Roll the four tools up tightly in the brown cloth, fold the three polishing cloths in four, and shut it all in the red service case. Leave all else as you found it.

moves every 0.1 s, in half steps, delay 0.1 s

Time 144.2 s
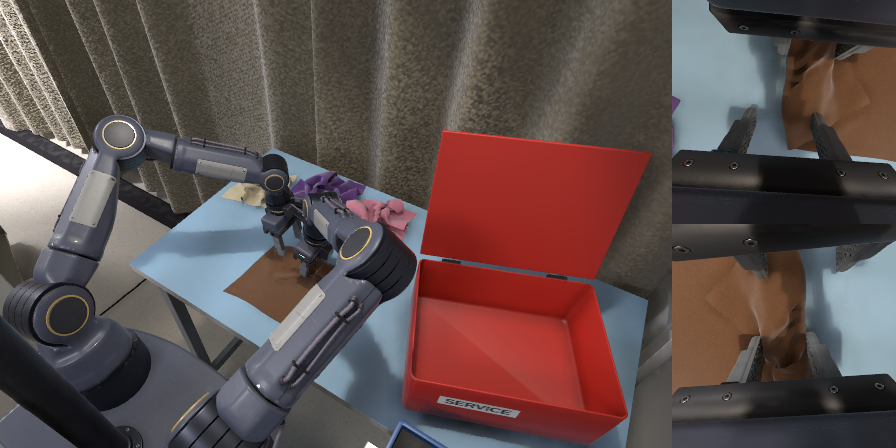C546 R486715421484598511553500585047e517621349 L473712436510599494447500415060e394626428

hold
hold
hold
hold
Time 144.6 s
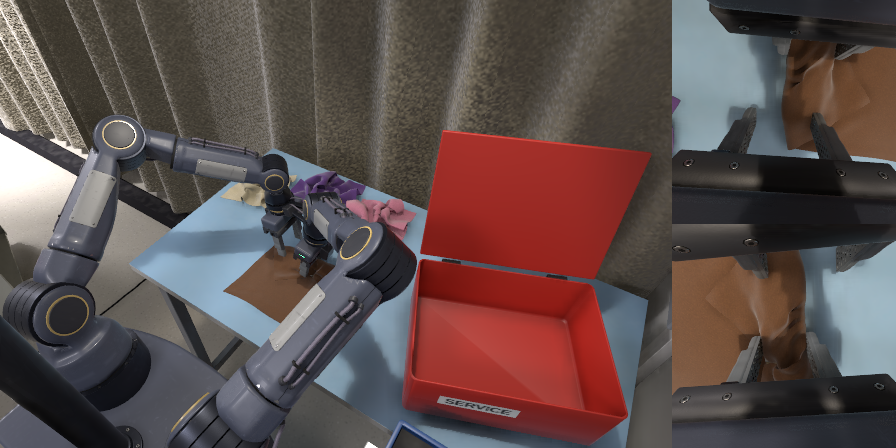C546 R486715421484598511553500585047e517621349 L473712436510599494447500415060e394626428

hold
hold
hold
hold
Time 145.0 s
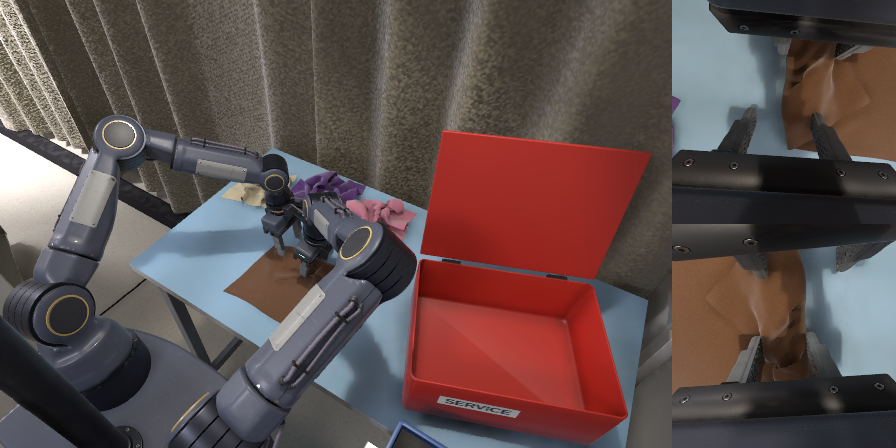C546 R486715421484598511553500585047e517621349 L473712436510599494447500415060e394626428

hold
hold
hold
hold
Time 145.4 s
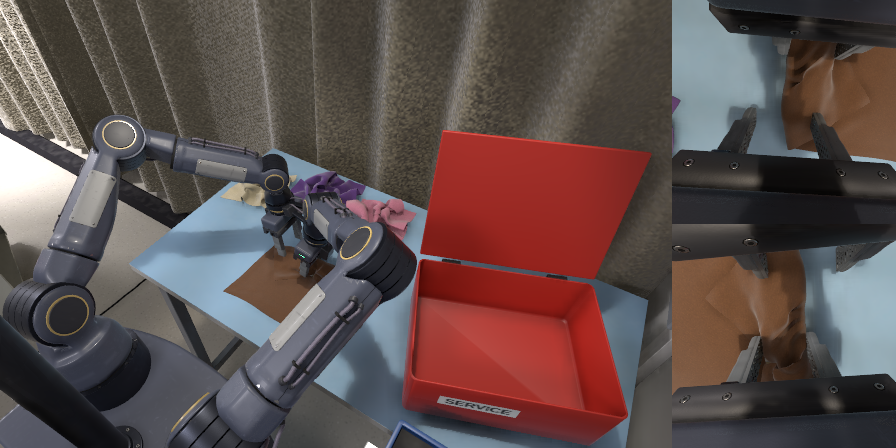C546 R486715421484598511553500585047e517621349 L473712436510599494447500415060e394626428

hold
hold
hold
hold
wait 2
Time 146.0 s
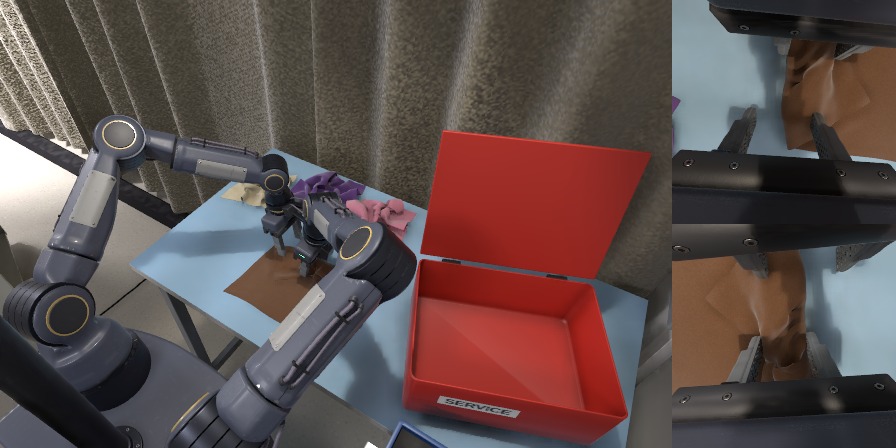C546 R486715421484598511553499585047e517621349 L473712436510599494447500415060e394626428

hold
hold
hold
hold
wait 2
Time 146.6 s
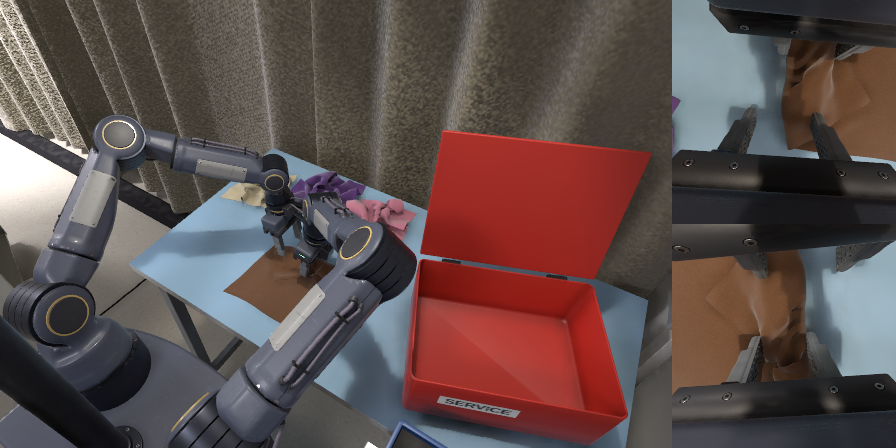C546 R486715421484598511553500585047e517621349 L473712436510599494447500415060e394626428

hold
hold
hold
hold
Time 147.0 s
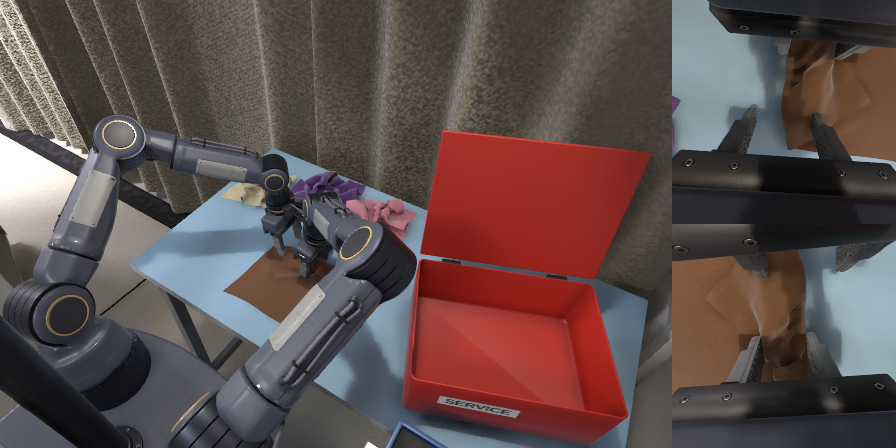C546 R486715421484598511553500585047e517621349 L473712436510599494447500415060e394626428

hold
hold
hold
hold
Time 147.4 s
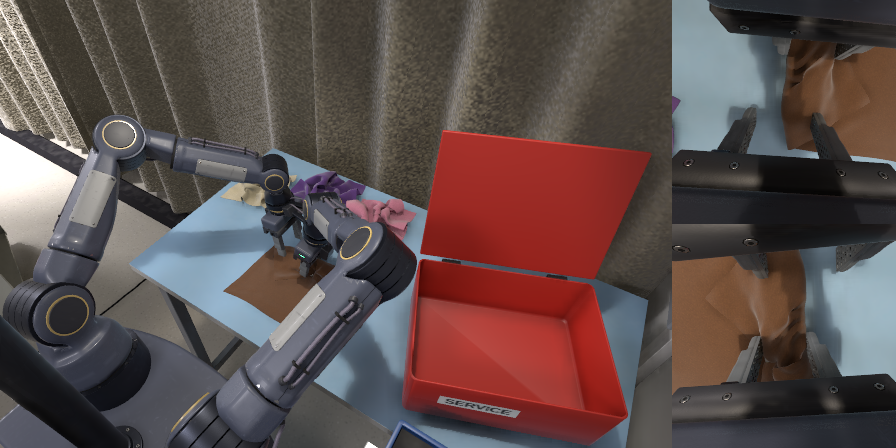C546 R486715421484598511553499585047e517621349 L473712436510599494447500415060e394626428

hold
hold
hold
hold
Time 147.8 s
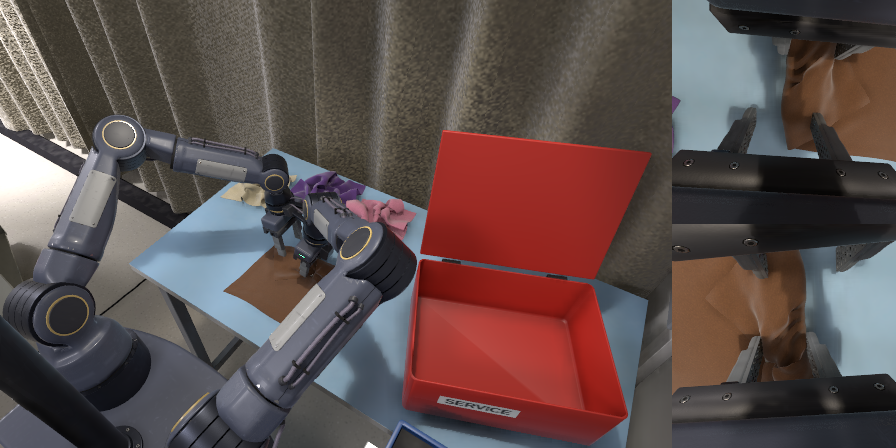C546 R486715421484598511553499585047e517621349 L473712436510599494447500415060e394626428

hold
hold
hold
hold
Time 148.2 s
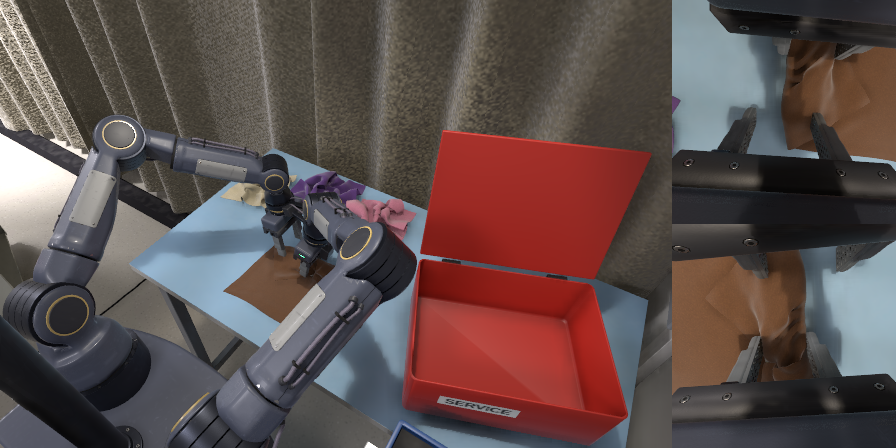C546 R486715421484598511553499585047e517621349 L473712436510599494447500415060e394626428

hold
hold
hold
hold
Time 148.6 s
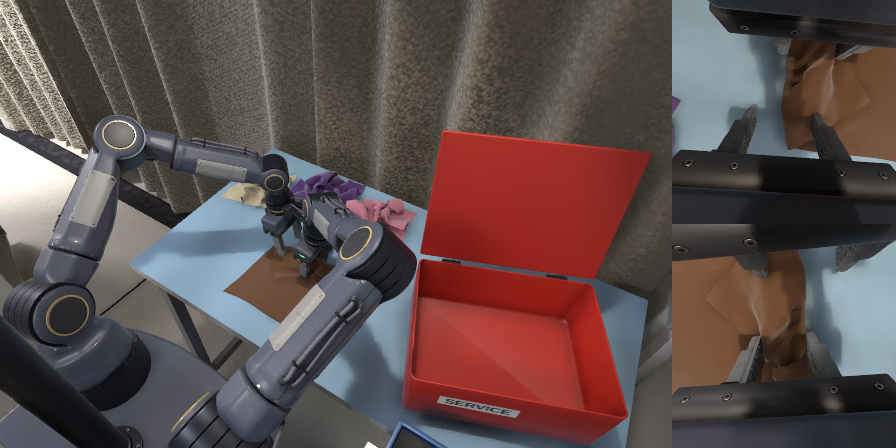C546 R486715421484598511553499585047e517621349 L473712436510599494447500415060e394626428

hold
hold
hold
hold
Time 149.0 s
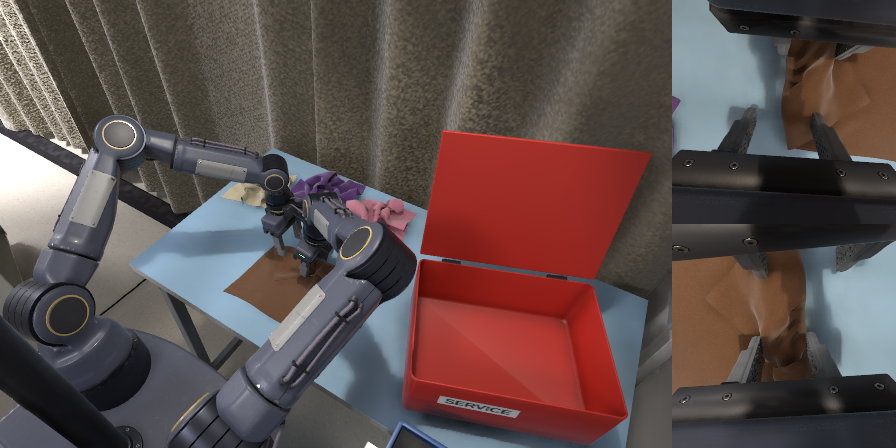C546 R486715421484598511553499585047e517621349 L473712436510599494447500415060e394626428

hold
hold
hold
hold
